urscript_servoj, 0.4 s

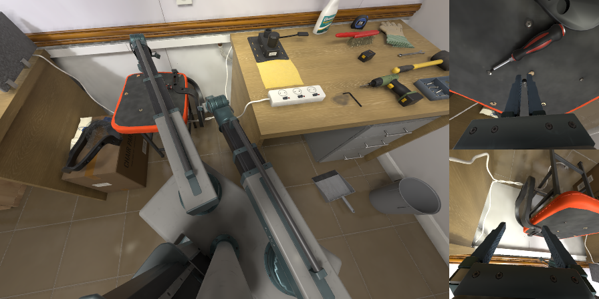R joints -59 54 92 0 -45 0, 414 447 690, 36 61 -71, -86 51 -1, 80. L joints 62 180 217 -9 -94 115, 384 876 623, -17 1 -98, -5 -100 0, 11. Torso joints 370. Camera 12 40 1300, 36 27 -89, 59 -81 0
servoj([-1.0369, 0.054, 0.092, -0.0013, -0.7861, -0.0052]) # right
rq_move(0) # right
servoj([1.0811, 0.180, 0.217, -0.1563, -1.6459, 2.0021]) # left
rq_move(221) # left
set_torso([0.370])

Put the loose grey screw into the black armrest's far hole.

rq_move(255) # left
set_torso([0.374])
